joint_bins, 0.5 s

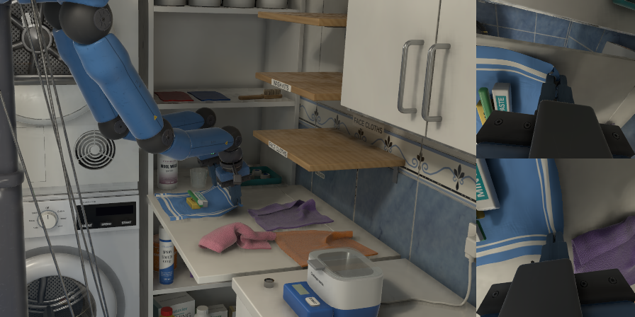R joints -33 30 56 5 -68 -59, 574 119 42, 22 23 -95, 98 -2 22, 2. L joints 13 17 78 3 -83 76, 579 319 46, 21 -1 -98, 98 -2 21, 7. Torso joints 804. Base. Camera -122 -1687 677, 35 90 -25, 94 -35 3

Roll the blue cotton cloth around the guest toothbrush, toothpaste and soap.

119 105 174 114 121 138 0 132 106 167 133 130 125 11 128 128 128 128
